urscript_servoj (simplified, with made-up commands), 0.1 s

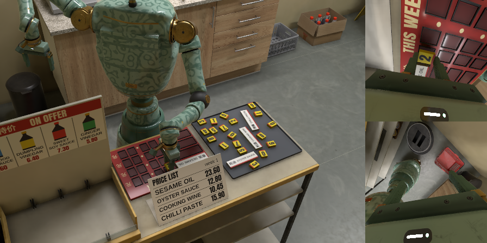R joints 22 125 -21 138 -89 77 -170, 273 -388 1100, 0 0 -100, 0 -100 0, 110. L joints 35 23 -21 85 80 -134 17, 495 280 852, 0 0 -100, -77 -64 0, 39. Torso joints 369. Base. Camera 1574 554 2140, -72 -15 -68, -22 97 3
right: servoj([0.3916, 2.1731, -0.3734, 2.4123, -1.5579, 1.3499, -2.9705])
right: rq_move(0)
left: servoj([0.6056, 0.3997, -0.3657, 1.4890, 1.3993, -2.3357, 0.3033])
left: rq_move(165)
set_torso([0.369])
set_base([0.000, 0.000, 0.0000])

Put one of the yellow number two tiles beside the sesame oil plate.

left: servoj([0.5984, 0.3988, -0.3661, 1.4789, 1.3743, -2.3056, 0.2797])
left: rq_move(188)
